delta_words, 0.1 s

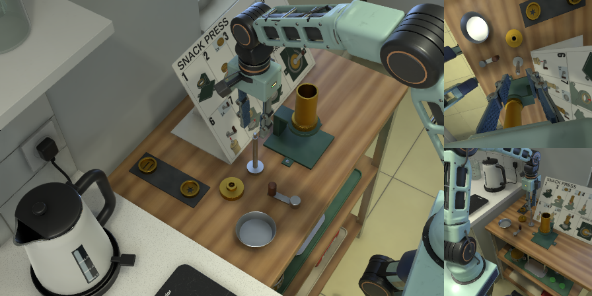R 26 1001 842, 0 100 0, -79 0 61, 40. Base. Camera 1176, -4 79 61, 100 5 0

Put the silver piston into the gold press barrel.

R right 1 down 11 tipaway 0 B500500500
